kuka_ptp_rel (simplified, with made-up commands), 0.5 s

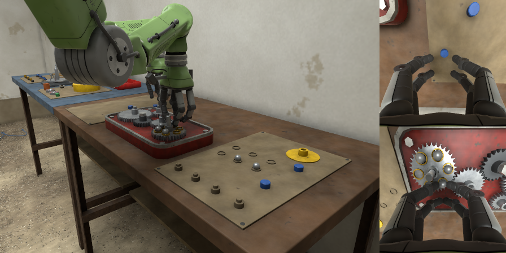R joints -29 1 18 88 129 136 66, 428 -9 844, 0 0 -100, -3 100 0, 12, tips 18 -14 147, 18 14 147, -18 7 144, -18 -7 144. L joints 14 28 10 57 141 116 37, 581 326 832, 0 0 -100, 0 100 0, 36, tips 19 26 147, 18 -26 146, -18 -26 147, -18 25 147. Torso joints 771. Base. Camera -15 -624 1082, 59 74 -32, 78 -62 -1

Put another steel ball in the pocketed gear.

R: GRIP(21.3)
R: SET_thumb({thumb_x 0.0, thumb_y -8.4, thumb_z 0.4})
R: SET_index({index_x 0.0, index_y 8.4, index_z 0.7})
R: SET_middle({middle_x 0.0, middle_y 8.0, middle_z 0.8})
R: SET_ring({ring_x 0.0, ring_y -8.2, ring_z 1.7})
L: GRIP(36.1)
